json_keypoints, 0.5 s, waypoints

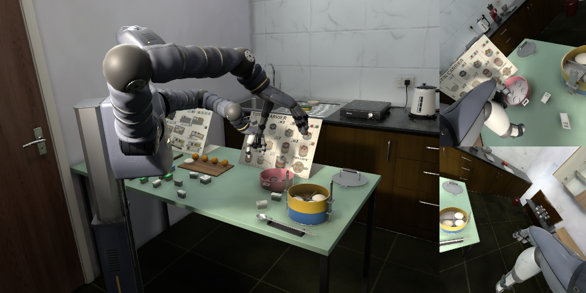R 463 -270 464, 0 0 -100, 100 0 0, 96, tips 15 -12 123, 21 106 124, 4 106 125, -13 107 122, -28 104 102. L 471 234 206, -3 -9 -100, -84 -54 7, 43, tips 15 -7 124, 15 -87 125, 6 -43 74, -10 -40 66, -22 -39 59. Base. Camera 246 -1203 764, 5 94 -33, 100 -7 -7
{"right": {"points": [462.9, -270.0, 584.0, 404.8, -269.9, 464.1, 520.8, -269.9, 464.0], "thumb": [15.0, -12.0, 123.1], "index": [21.1, 105.7, 124.2], "middle": [4.0, 106.3, 125.3], "ring": [-12.5, 106.7, 121.6], "little": [-28.1, 104.4, 102.2]}, "left": {"points": [474.2, 245.1, 325.8, 444.5, 217.4, 208.5, 497.5, 251.5, 204.1], "thumb": [14.7, -6.8, 124.3], "index": [14.8, -86.6, 125.3], "middle": [6.3, -43.3, 74.1], "ring": [-9.9, -40.0, 65.8], "little": [-21.8, -39.2, 59.2]}, "base": [0.0, 0.0, 0.000]}

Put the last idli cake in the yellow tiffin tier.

{"right": {"points": [462.8, -270.0, 584.0, 404.8, -270.0, 463.9, 520.8, -270.0, 464.0]}, "left": {"points": [370.6, 398.6, 306.1, 343.6, 367.6, 189.0, 380.6, 419.1, 184.0], "thumb": [14.7, -7.1, 124.3], "index": [14.9, -86.4, 125.2], "middle": [6.4, -43.3, 73.9], "ring": [-9.9, -40.4, 65.6], "little": [-21.5, -39.2, 58.9]}}
